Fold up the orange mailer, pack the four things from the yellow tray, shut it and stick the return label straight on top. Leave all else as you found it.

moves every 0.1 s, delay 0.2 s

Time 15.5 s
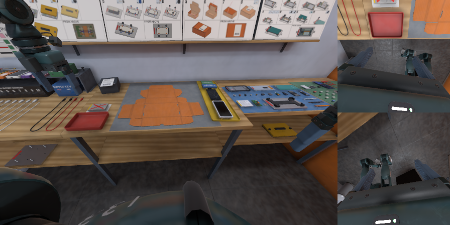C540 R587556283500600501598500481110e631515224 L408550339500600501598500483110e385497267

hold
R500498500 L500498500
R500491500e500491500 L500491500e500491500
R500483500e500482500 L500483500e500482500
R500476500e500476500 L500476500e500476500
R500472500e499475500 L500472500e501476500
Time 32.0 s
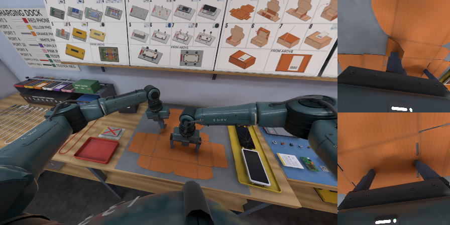C540 R520626330500600500598500482110e582543298 L494619357521598496596479482000e422562315

L501504501
L499490500500500502500
L498478499501500504500e499485505
L498472499501500505500e499482505
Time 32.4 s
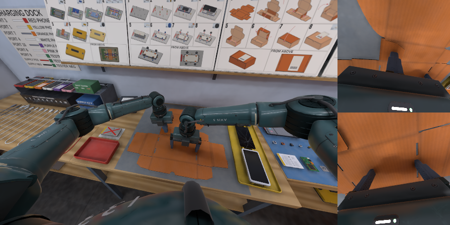C540 R520626330500600500598500482110e582543298 L497625356521598496596479482000e425564315

L495473496501500505500e497483504
L485483481500500504500
L471493465500500504500
L462503456500500504500
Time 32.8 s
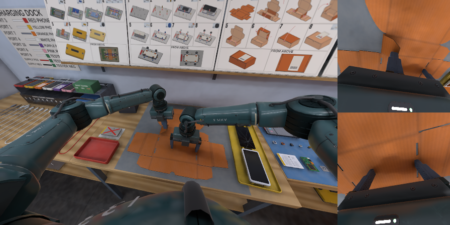C540 R520626330500600500598500482110e582543298 L496615355515599498597485482000e424559317

L461506455500500504500
L461508457500500504500
L460510458499500504500
L460512459499500504500e463496473
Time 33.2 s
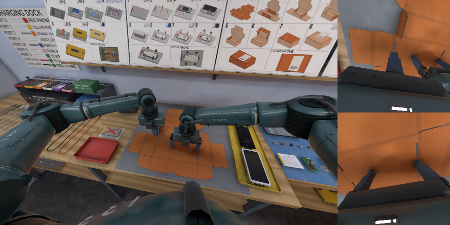C540 R520626330500600500598500482109e582543298 L482613339510600499598491482000e409558310

L462514460500500504500e466495472
L470522469500500504500
L481530479
L490526490499500502500
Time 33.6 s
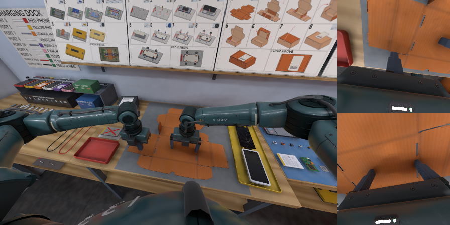C540 R520626330500600500598500482109e582543298 L464619320503600500598497482000e391557297

L497515497
L500506501500500501500
hold
hold
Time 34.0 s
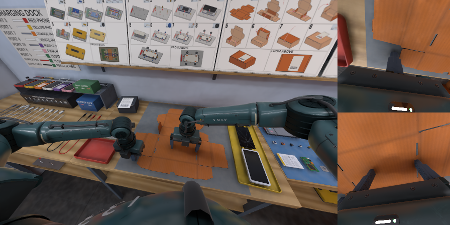C540 R520626330500600500598500482109e582543298 L460627316501600500598499482000e390559295

L504501501
L508499500
L508495500500500499500
L504491501500500498500
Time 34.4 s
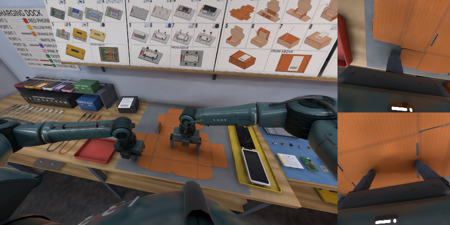C540 R520626330500600500598500482109e582543298 L461627316500600500598500482000e390560295

L505484500499500494500
L509479500498500491500
L519475498498500489500
L529476496498500489500
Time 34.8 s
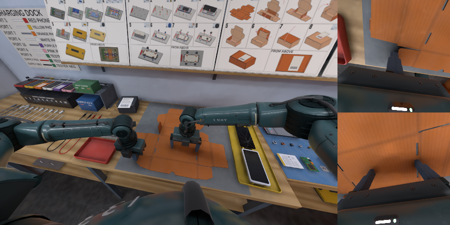C540 R520626330500600500598500482109e582543298 L463622315505600499598495482000e389558294

L541486494498500490500
L547501493498501493500e525510522
L544519493499501496500
L536524495
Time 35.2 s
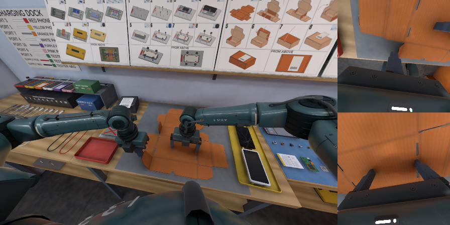C540 R520626330500600501598500482109e582543298 L475613313519598497597481483000e394559300

L522525496
L512523499
L505515500
L502504501
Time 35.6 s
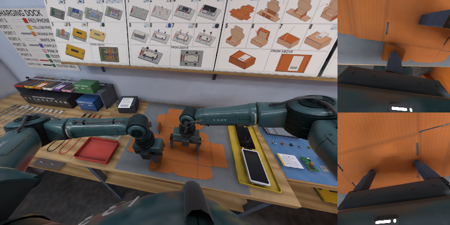C540 R520626330500600500598500482109e582543298 L488623311520598496596479482000e403566304

L500491502500500502500
L499479503501500504500
L499472504501500504500
L499471505501500504500
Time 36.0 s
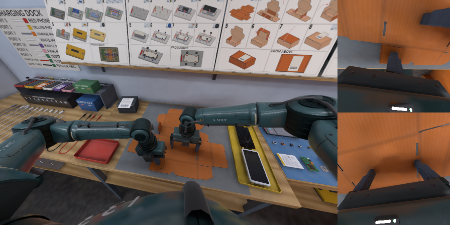C540 R520626330500600500598500482110e582543298 L489624311519598496596480482000e404566304

L496473505501500505500
R502507499 L494477507500500505500
R506494498 L498489517500500506500e509489509
R514480498499500500460 L505503527501500507540e518495512
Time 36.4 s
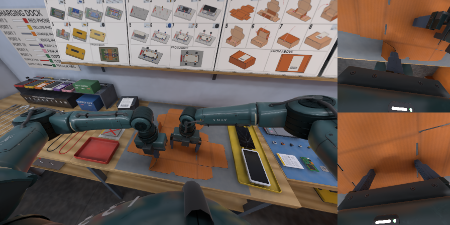C540 R520626330500600500598500482110e582543298 L488612312513599498597487482000e406560308

R529476505500500501460 L512513532502500507540e527499514
R542485511500500500460 L514516531502500507540
R541495514500500500460 L513515523501500505540
R531500514500500500460 L510512513501500502540
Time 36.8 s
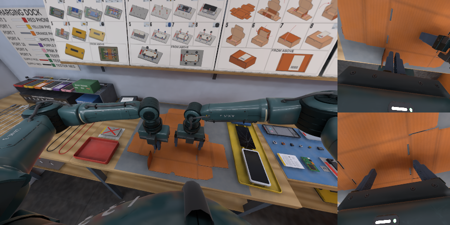C540 R529619330500600500598500482092e591538294 L490612323503600499598497482014e416558313

R524502513500500500460 L508510507500500500540
R523502513500500500460 L509509506500500499540
R524502514500500500460 L510509506500500499540
R525502514500500500460 L509509507501500500540
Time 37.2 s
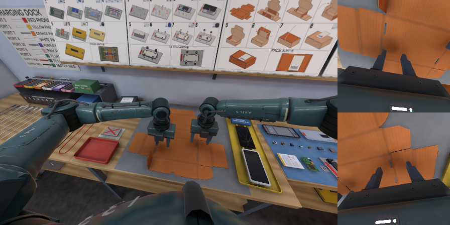C540 R541619335500600500598500482061e596539291 L494616328500600500598500482045e420559315

R525502513500500500460 L508509507501500500540
R524502513500500500466 L509510506500500500538
R524502514 L509510506
R523504513 L509510506
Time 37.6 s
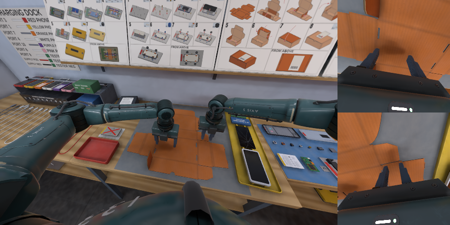C540 R551620341500600499598500482025e600540289 L497620331500600500598500482081e424561315

R514512508 L505510504
R505519503 L502512501
R500519500 L500513499
R500512500 L500512499
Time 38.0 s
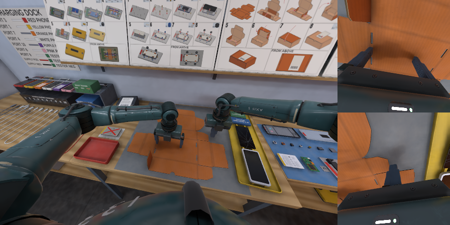C540 R560622346500600499598500482000e601542288 L501624333500600500598500482110e428563316

R500506500 L500510499
hold
hold
R497502501
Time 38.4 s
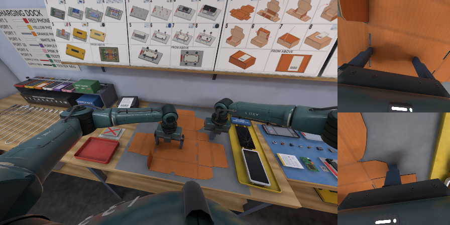C540 R560627346500600500598500482000e600545289 L501627334501600500598499482109e428565316

R494500501
R493496501500500501500e498493501
R496491501500500502500e502493499
R495484502501500506500e507492496
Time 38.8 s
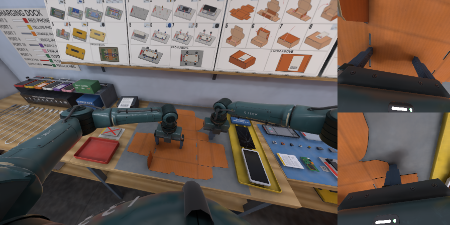C540 R558627346500600500598500482000e600545289 L501626334501600500598499482109e428565316

R491479503502500509500e510493494
R481473504502500511500e507491496
R470475506502500511500e501495500
R459487508502500510500
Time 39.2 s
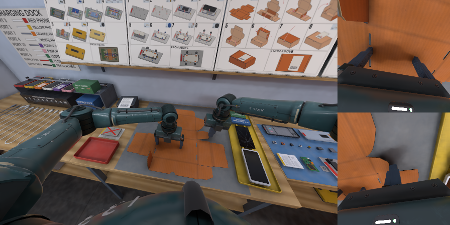C540 R555618347490599502598510482000e602540288 L501626334501600500598499482109e428564316

R453501509501500507500 L500510499
R458515509500500504500
R466522507
R478527505
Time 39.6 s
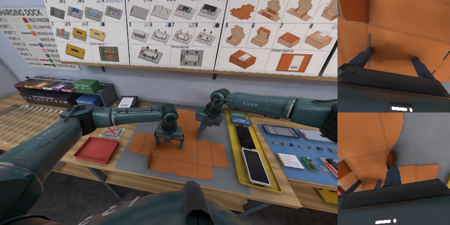C540 R538616350480598503596520482000e595543292 L501626334501600500598499482109e428564316

R489525503
R496516502
R500504501
R501492500500500498500
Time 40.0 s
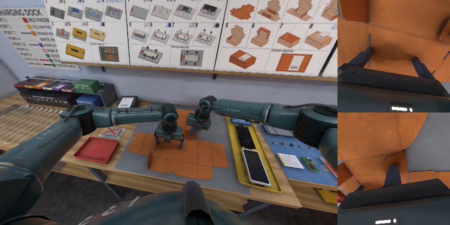C540 R532625351480598504596521482000e589548295 L501626334501600500598499482110e428564316

R501480498499500496500
R501472497499500495500
R502473494499500496500
R508483477499499496500
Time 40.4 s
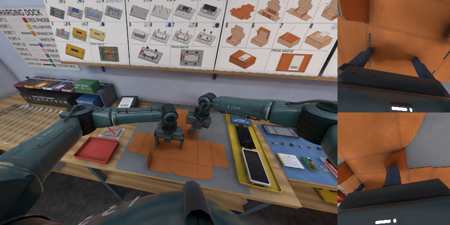C540 R532619350483599503597517482000e590545295 L501626334501600500598499482110e428564316

R515493457499500496500
R521501445498500496500e534484480
R523507443497500496500
R522508447498500496500
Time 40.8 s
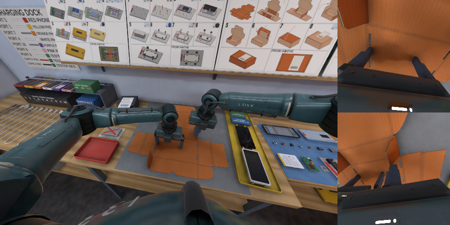C540 R536612338489599503598511482000e596538292 L501626334501600500598499482110e428564316

R522510447498500496500
R523511448499500496500
R522513451499500496500
R518522460498500497500
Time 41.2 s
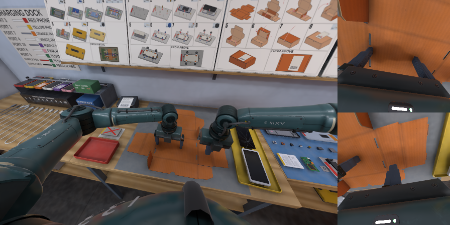C540 R545616315495600501598506482000e609534283 L501626334501600500598499482110e428564316

R512530473498500497500
R506526487
R502515496
hold
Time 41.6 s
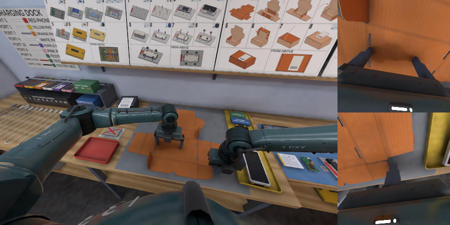C540 R552625300500600500598500482000e616538276 L501626334501600500598499482110e428564316

R500503501
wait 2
R496501502e495497505
R493499503
R493496504
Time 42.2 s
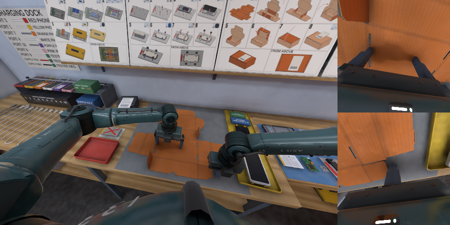C540 R552627300500600500598500482000e615539277 L501626334501600500598499482110e428564316

R496491502500500502500
R495484502501500506500
R491478503502500509500
R482475505502500511500
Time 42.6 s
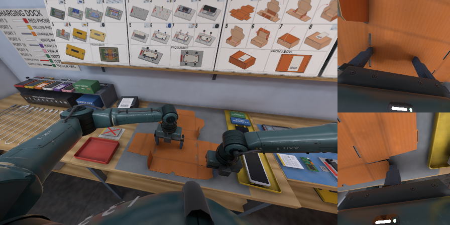C540 R550625300498600500598502482000e615538276 L501627334501600500598499482110e428565316

R471476506502500512500
R460486509502500510500
R454501510501499507500
R457520509e468514531
